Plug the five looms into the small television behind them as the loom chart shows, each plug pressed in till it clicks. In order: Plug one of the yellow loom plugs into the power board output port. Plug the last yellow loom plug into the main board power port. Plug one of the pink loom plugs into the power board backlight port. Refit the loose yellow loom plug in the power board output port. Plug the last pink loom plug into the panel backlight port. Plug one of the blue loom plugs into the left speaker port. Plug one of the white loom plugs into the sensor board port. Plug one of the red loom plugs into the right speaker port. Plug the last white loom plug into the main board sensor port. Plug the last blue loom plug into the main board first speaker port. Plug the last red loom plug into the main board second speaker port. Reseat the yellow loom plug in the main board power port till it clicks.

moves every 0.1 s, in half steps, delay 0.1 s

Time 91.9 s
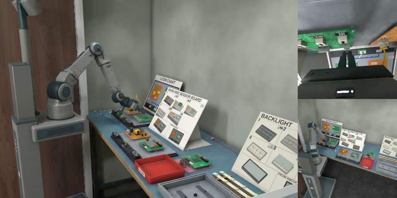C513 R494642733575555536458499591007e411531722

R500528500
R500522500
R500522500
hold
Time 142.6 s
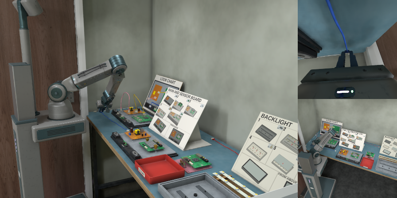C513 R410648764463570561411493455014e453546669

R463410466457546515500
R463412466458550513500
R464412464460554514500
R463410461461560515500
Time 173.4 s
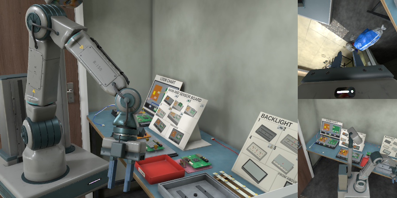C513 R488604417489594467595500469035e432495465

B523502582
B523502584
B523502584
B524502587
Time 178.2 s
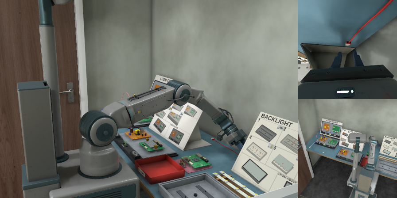C513 R626646560554567449568501573035e533565543

hold
hold
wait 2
R500510500
R502520501
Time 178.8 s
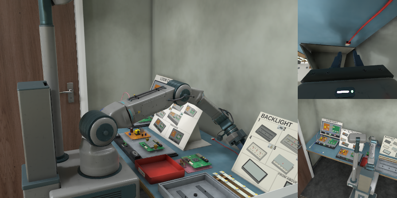C513 R627646560555567449568500573035e533565543

R502530501
R503530499
R501524498
R500516500
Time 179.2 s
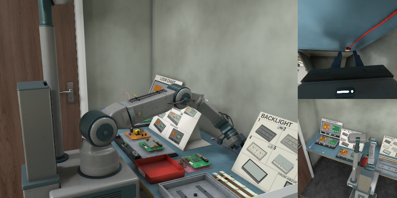C513 R627652560554567449568501573035e534570544

hold
hold
hold
R500500500500500500465
hold
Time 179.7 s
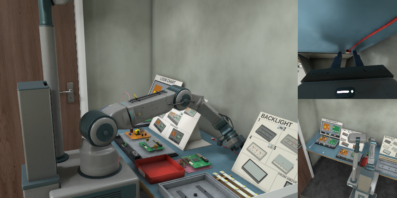C513 R627654560555567449568500574035e534571544

hold
hold
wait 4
R500492500502498501500e503488492
R499482502502494501500e503476492
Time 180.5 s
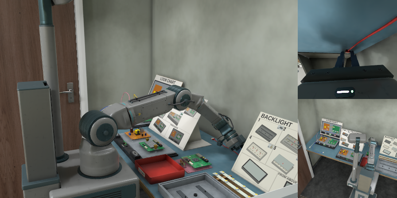C513 R627654560555567449568501574019e534571544

R501464503500488500500e496454485
R500458507500480500500
R501464513502468501500
R501480513502458501500
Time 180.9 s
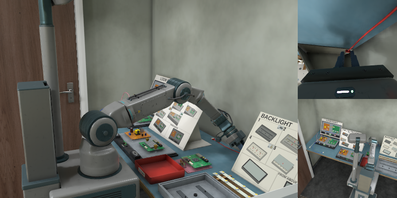C513 R627646562561567458556500583019e533560541

R499502512500460500500
R499522509501468498500
R500534507501482498500
R499536504
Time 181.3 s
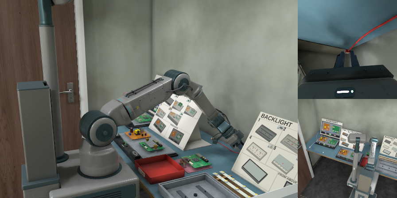C513 R627648564569567473537500593019e531554539

R499530502
R500520500
hold
R500502500500500500510
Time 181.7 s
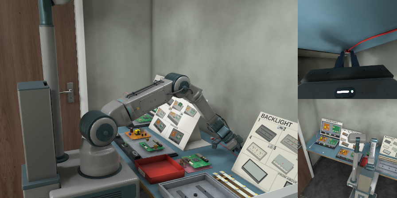C513 R627654564569567474536500593019e532557541

R500500500500500500508
hold
hold
hold
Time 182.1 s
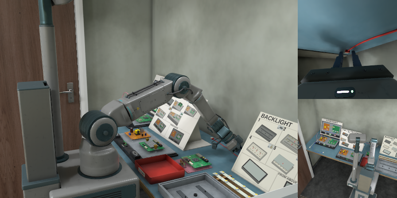C513 R627654564569567474536500593027e532557541

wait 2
R500500500500510500500
R500500500500520500500
R500502500499526502500
R501500498499528502500
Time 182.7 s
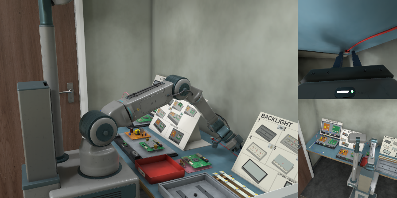C513 R627654564567567468544500590027e532559541

R501500498500528500500
R501500498500528500500
R499500497498524499500
R499500497498518499500
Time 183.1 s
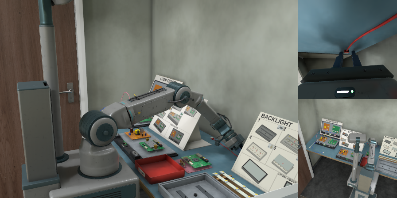C513 R627654564559567455561500579027e533568543

hold
hold
hold
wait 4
R498500499502506501500
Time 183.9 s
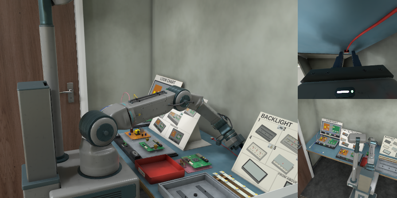C513 R627654564556567451565500576027e533572545

R497500498502510501500
R497500498500512500500
R498500499500512500500
R497500501500508500500
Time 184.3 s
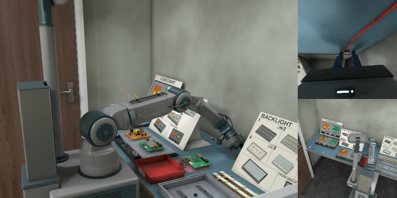C513 R627654563553567448569500572027e534574545

R500500500
hold
hold
hold
